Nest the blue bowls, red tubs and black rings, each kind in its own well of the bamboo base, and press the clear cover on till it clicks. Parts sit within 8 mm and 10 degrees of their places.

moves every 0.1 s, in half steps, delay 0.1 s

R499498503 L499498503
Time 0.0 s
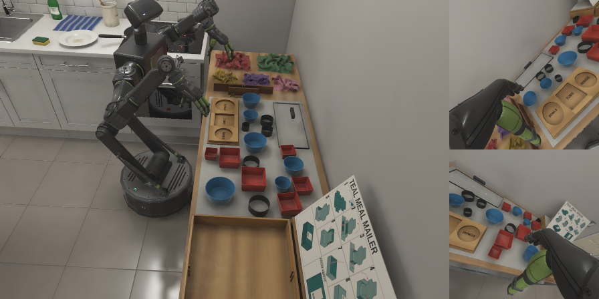C543 R478709530499600500597501474096t515488623i521606624m504606625r487607622l472604602e401709514 L504702635499600500404499526096t515512623i521394624m504394625r487393622l472396602e488672716

Lt500501499i500498499
Lt500508497i500491496m500495498r500498499
Lt499515492i500484491m500490494r500492495l499495497
L497498503t501520487i500478485m500481487r500485490l499489492
R497496503 Lt501517486m500481486r500483488l498482484
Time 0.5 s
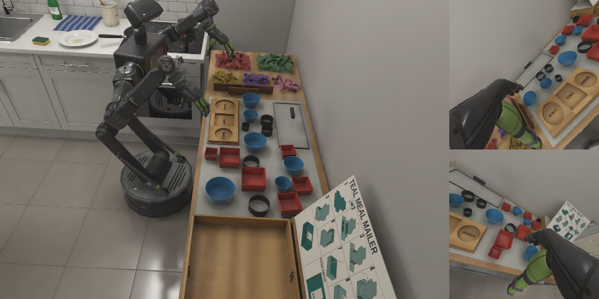C543 R479709530499600500597501474096t515488623i521606624m504606625r487607622l472604602e401709514 L504702635499600501404499526096t515519620i521389622m504389623r487391620l472395602e488672716

Lt499510491i500490490m500487490l499487487
Lt499504495i500495494m500493494r500492494
Lr500494495l499496495
Lm500499499l499497496
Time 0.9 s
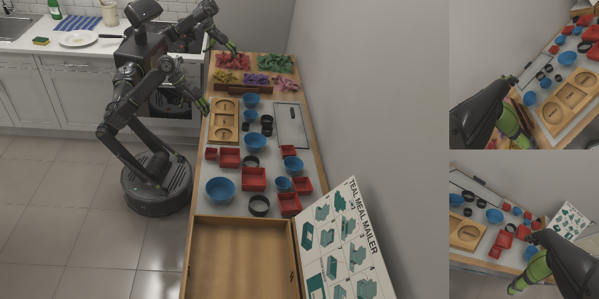C543 R478709530499600500597501474096t515488623i521606624m504606625r487607622l472604602e401708514 L504702635499600501404499526096t515536607i521371608m504371609r487374608l471379589e488672716

B501498500
Ll499497496 B503494499
B505488498
B508482496
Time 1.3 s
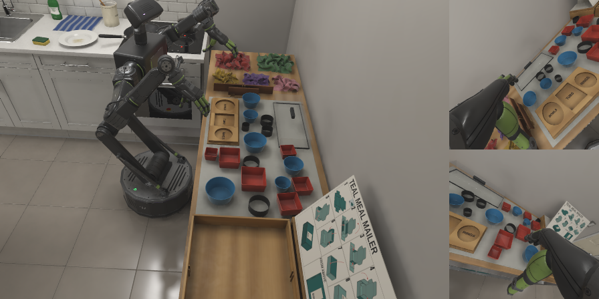C543 R478708530499600500597501474096t515488623i521606624m504606625r487607622l472604602e401708512 L504702634499600500404499527096t515536606i521370607m504370608r487369605l470378588e488672715

B510476495
B513470494
B515465494
B517460493
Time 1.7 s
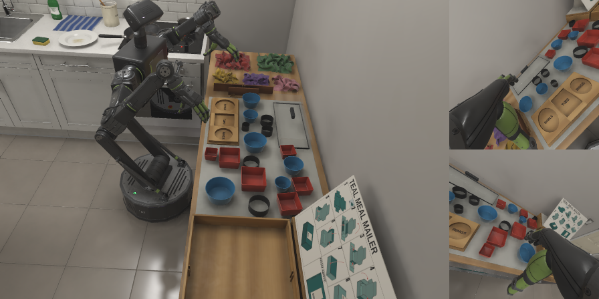C543 R478709518499600500596501472096t515488623i521606624m504606625r487607622l472604602e401709502 L506702622499600500404499528096t515536606i521370607m504370608r487369605l470377586e491672703

B519456492
B521452491
B522448490
B523444489
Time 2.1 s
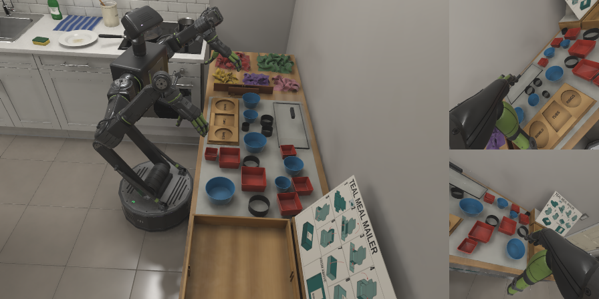C543 R478709496499600500595501470096t515488623i521606624m504606625r487607622l472604602e400709482 L508702599499600500405499530096t515536606i521370607m504370608r487369605l470377586e495672681

B524442489
B525440489
B526438489
B527438488
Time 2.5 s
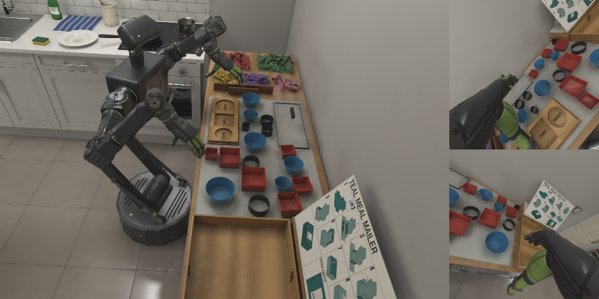C543 R476709466499600500594501467096t515488623i521606624m504606625r487607622l472604602e397709455 L509702568499600501406499533096t515536606i521370607m504370608r487369605l470377586e499672651

B527437488
B526437488
B526438489
B526440489
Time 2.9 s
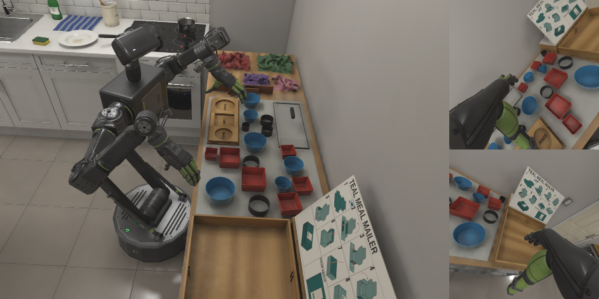C543 R473709434499600500593501464096t515488623i521606624m504606625r487607622l472604602e394708426 L510702535499600501407499537096t515536606i521370607m504370608r487369605l470377586e502672618

B525442489
B523445490
B522448490
B521451491
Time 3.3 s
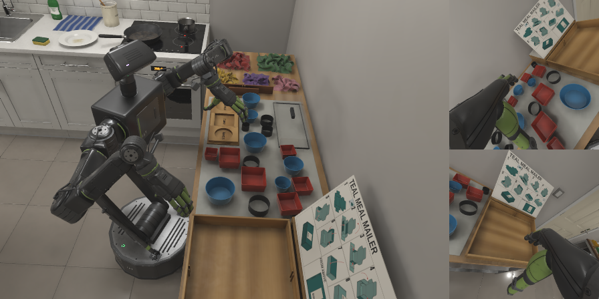C543 R470709404499600500592501461096t515488623i521606624m504606625r487607622l472604602e390708399 L510702504499600501408499540096t515536606i521370607m504370608r487369605l470377586e505672587

B519455491
B517460493
B515465493
B513470494
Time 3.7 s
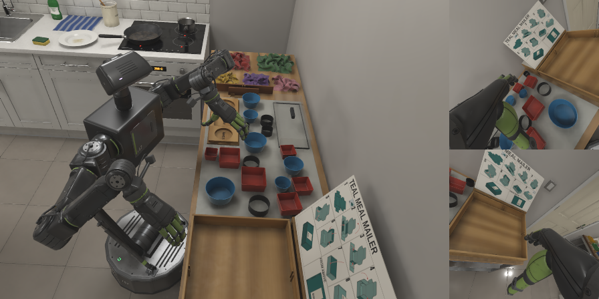C543 R466709381499600501591501458096t515488623i521606624m504606625r487607622l472604602e387708378 L509702480499600501409499542096t515536606i521370607m504370608r487369605l470377586e506672563

B510476495
B508481497
B506487498
B503493499
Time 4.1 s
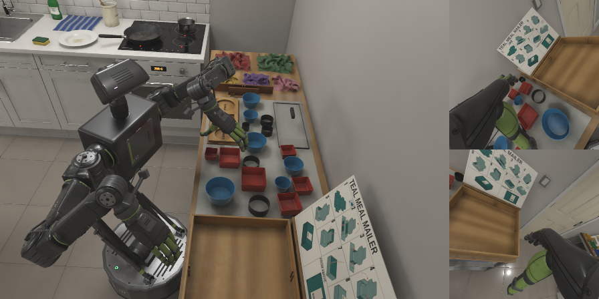C543 R464709368499600500590501457096t515488623i521606624m504606625r487607622l472604602e385708366 L508702466499600501410499543096t515536606i521370607m504370608r487369605l470377586e506672550

hold
hold
hold
hold
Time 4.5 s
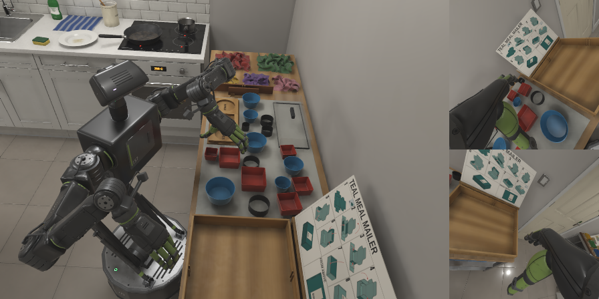C543 R463709367499600500590501457096t515488623i521606624m504606625r487607622l472604602e384708364 L508702465499600501410499543096t515536606i521370607m504370608r487369605l470377586e506672548

hold
hold
hold
hold
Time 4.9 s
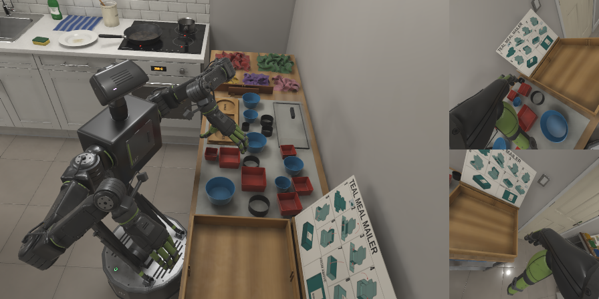C543 R463709366499600500590501457096t515488623i521606624m504606625r487607622l472604602e384709364 L508702464499600501410499543096t515536606i521370607m504370608r487369605l470377586e506672547

hold
L498514505t500499501i500501501m500501501r500501501l500498498
L499534507500502500500
L500564511500504500500
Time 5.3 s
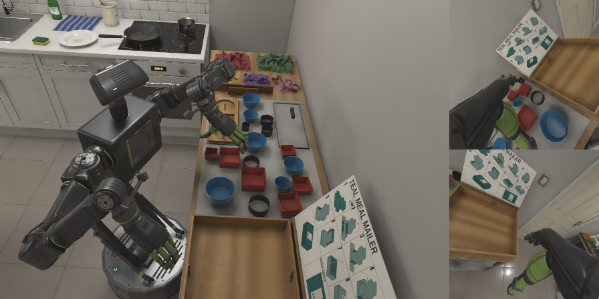C543 R463709367499600500590501457096t515488623i521606624m504606625r487607622l472604602e384708364 L507703465499600501410499544096t515536606i521370607m504370608r487369605l470377586e507672548

L503584516499504498500
R499498503 L501598517499506498500
L499600518497506499500e518548521
L499602518498504501500e515546520
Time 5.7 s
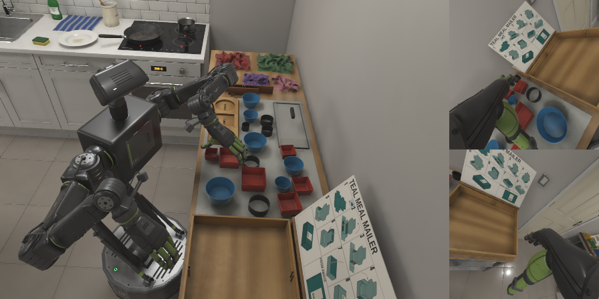C543 R463709366499600500590501457096t515488623i521606624m504606625r487607622l472604602e384709364 L508720467500600501412500547096t515535607i521371608m504370609r487370605l470376584e511681551

L499600518500504500500
L498600516500506500500
L500600515500506500500
L500596515500504500500
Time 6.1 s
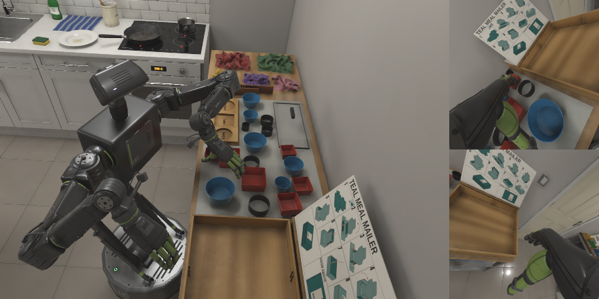C543 R463709366499600500590501457096t515488623i521606624m504606625r487607622l472604602e384709364 L508743470500600500413500550096t515535607i521371608m504371609r487370605l470376584e514692555

L500586515500504500500e508546508
L499562512e504530505
L499538507497502499500
L498516505
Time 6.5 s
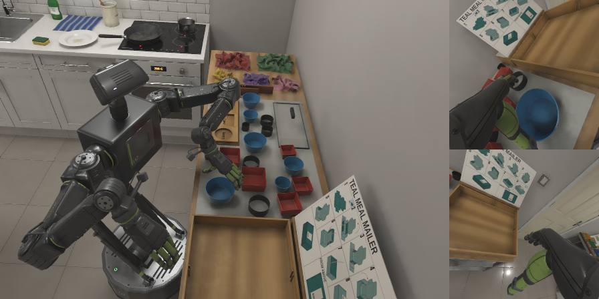C543 R463709366499600500590501457096t515488623i521606624m504606625r487607622l472604602e384708364 L508761473500600500415500552096t515535607i521371608m504371609r487370606l470376584e516702557

L500502504500500500500
hold
hold
hold
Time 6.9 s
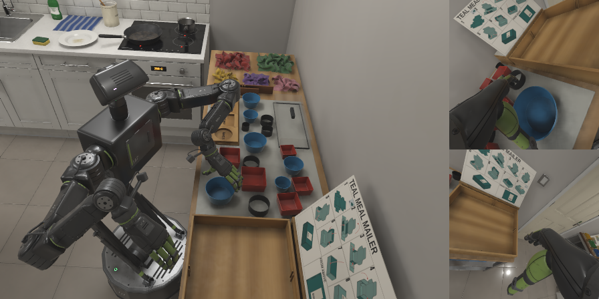C543 R463709366499600500590501457096t515488623i521606624m504606625r487607622l472604602e384709364 L508763473500600500415500553096t515535607i521371608m504371609r487370606l470376584e516703557

hold
hold
L498496505
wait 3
L499510498t500496504i500505504m500505504r500505504l501504505
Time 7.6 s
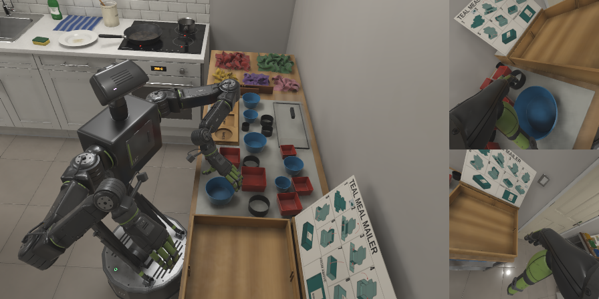C543 R463709366499600500590501457096t515488623i521606624m504606625r487607622l472604602e384709364 L508763473500600500415500553096t515535607i521371608m504371609r487370606l470376584e516703557

L500522496
L500532496t500496504i500505504m500505504r500505504l501504505
L498534496t500497503i500504504m500505504r500505504l501505505
L497528499t500497502i500504503m500505504r500504504l501505505
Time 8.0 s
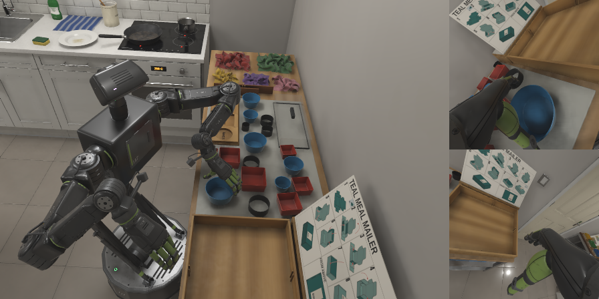C543 R463709366499600500590501457096t515488623i521606624m504606625r487607622l472604602e384709364 L508769472500600500415500553096t515531611i521376612m504376613r487376610l471380589e517706556

L499516503t500500501i500505504m500505504r500504504l501505504
Lt500503497i500505504m500505504r500505504l501504504
L499500503i500504504m500505504r500506504l500504504
Li500506503m500505503r500507504l500504504
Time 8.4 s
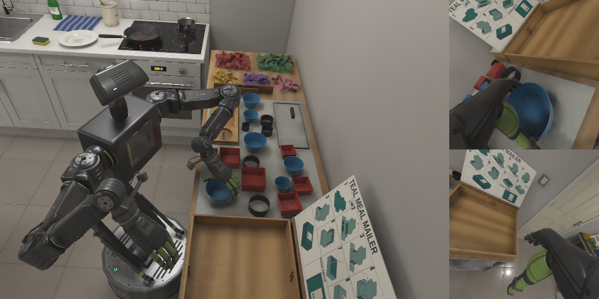C543 R463709366499600500590501457096t515488623i521606624m504606625r487607622l472604602e384709364 L508772472500600500415500553096t515531612i521381616m504381618r488380614l472386595e517709555

Li500502501m500506503r500506504l500505504
Lm500506503r500506503l500508505
Lm500505503r500506503l500508505
Lm500504503r500506502
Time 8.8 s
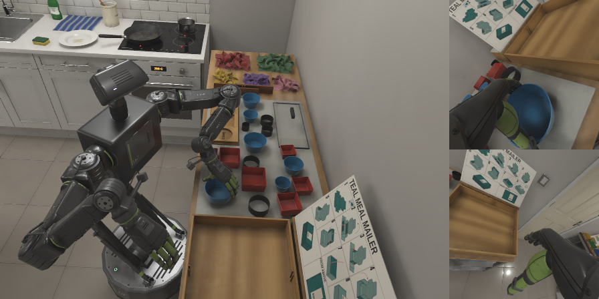C543 R463709366499600500590501457096t515488623i521606624m504606625r487607622l472604602e384709364 L508772472500600500415500553096t515533610i521384618m504389623r488389620l472394601e517709555

Li500501500m500499500r500502501l500499500
Lt500496503i500504502m500501500l500498499
Lt500493505i500506503m500502500r500500501
Lt500490506i500507503m500504500
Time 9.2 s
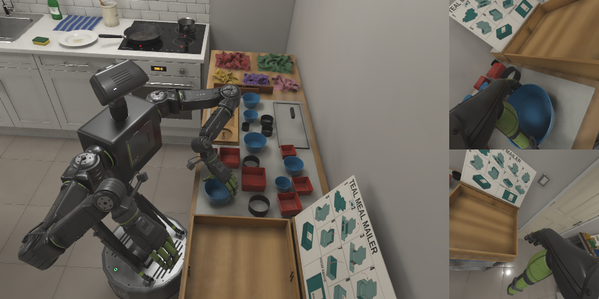C543 R463709366499600500590501457096t515488623i521606624m504606625r487607622l472604602e384709364 L508772472500600500415500553096t515532611i521386619m504390624r488392621l472395602e517709555

Lt500496502i500503501m500502500
Lt499496502i500506502m500505501r500502500l500502501
L501498502499500498500t498498501i500509504m500507502r500504501
Lt497498501i500510504m500508502l500501501
Li500511504m500508502
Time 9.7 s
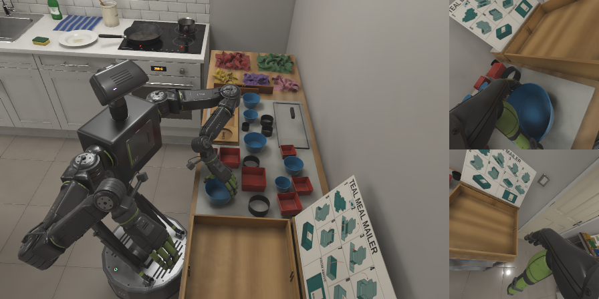C543 R463709366499600500590501457096t515488623i521606624m504606625r487607622l472604602e384709364 L508772472500600500415500553096t517526615i521386619m504390624r487392621l472397603e517709555

hold
hold
L500482504t496498501r501504501
L500462511e496474511
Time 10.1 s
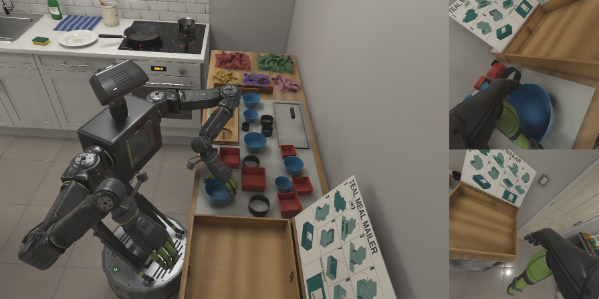C543 R463709366499600500590501457096t515488623i521606624m504606625r487607622l472604602e384709364 L508772472500600500415500553096t516526615i521386620m504390624r487393622l472397603e517709555

L508444529e489462540
L518436551
L529442575
L536452591
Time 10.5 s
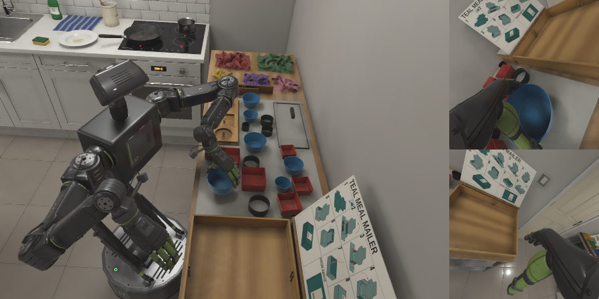C543 R463709366499600500590501457096t515488623i521606624m504606625r487607622l472604602e384709364 L511760479500600500415501553096t515526615i521387620m504390624r488393622l472397603e514703563

L541474602
L543488603t498498500i499511504m501508501
L539496603
L531498606
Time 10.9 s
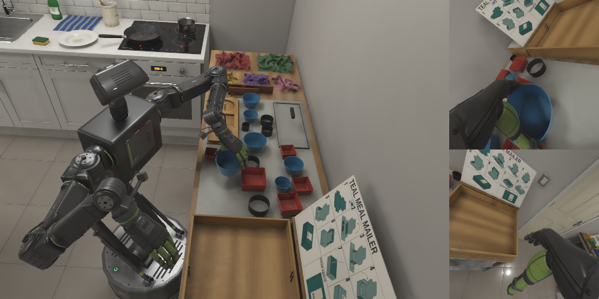C543 R463709367499600500590501457096t515488623i521606624m504606625r487607622l472604602e384709364 L520755501500600499415500553096t516526615i521387620m504391624r488393622l472397603e502705589

L522498609
L514498612
L505498611
L497498613
